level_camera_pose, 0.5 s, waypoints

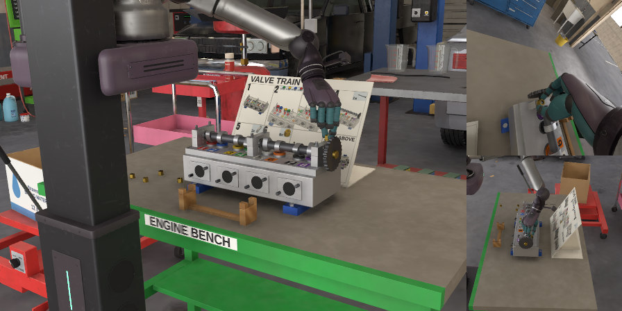R 221 323 1324, 0 100 0, 28 0 -96, 5, tips 15 32 124, 16 60 125, 6 44 74, -10 40 66, -22 39 60. Base. Camera 499, -1 27 96, 100 3 0
R555581581500600500528500404005t500500500i500500500m500500500r500500500l500500500 B500500500

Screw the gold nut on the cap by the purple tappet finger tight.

R555581581500600500429500429000t502514495i502487495m500500497r500500497l501500497
